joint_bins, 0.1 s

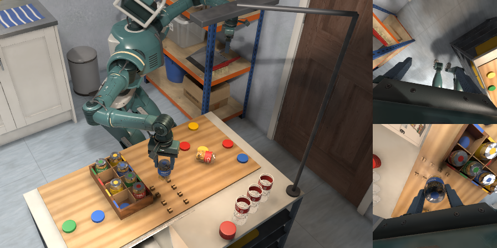R joints 78 97 -67 86 -89 101 -102, 320 -612 200, 1 0 -100, -100 -2 -1, 50. L joints 114 52 -100 98 -74 97 -134, 461 264 252, 0 0 -100, 0 -100 0, 110. Torso joints 331. Base. Camera 557 -1564 1292, -12 74 -67, 98 20 4

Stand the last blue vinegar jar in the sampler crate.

130 138 127 125 128 129 115 109 128 128 128 128 128 128 128 255 128 128 128 128
